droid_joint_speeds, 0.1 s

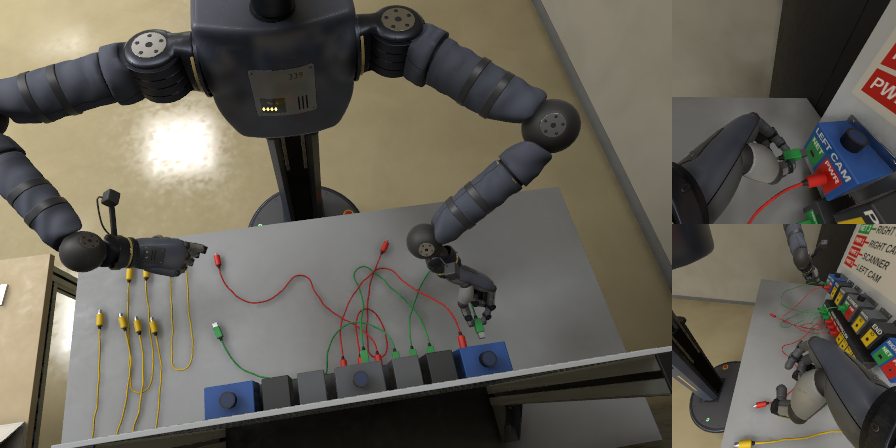R joints 91 82 -110 118 128 -60 -44, 322 -256 227, -43 16 -89, 35 94 0, 14, tips 17 27 106, 17 68 108, 6 44 74, -10 41 66, -21 39 60. L joints 91 48 -130 111 -156 87 14, 568 348 178, 74 1 -67, 2 -100 1, 4, tips 16 -33 125, 16 -60 126, 7 -45 63, -10 -43 57, -22 -42 51. Torso joints 853. Base. Camera 709 10 1108, -40 7 -91, 15 99 1

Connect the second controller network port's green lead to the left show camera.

[0.00, 0.00, 0.00, -0.01, 0.01, -0.01, -0.02, 0.84, 0.000, 0.000, 0.000, 0.000, 0.000, 0.000, 0.000, 0.000, 0.000, 0.000, 0.000, 0.000, 0.000, 0.000, 0.000, -0.04, -0.05, 0.01, -0.07, 0.00, -0.02, 0.01, 1.00, 0.000, 0.020, 0.000, 0.000, -0.010, 0.000, 0.000, 0.000, 0.000, 0.000, 0.000, 0.000, 0.000, 0.000, 0.000, 0.000, 0.000, 0.000, 0.00]
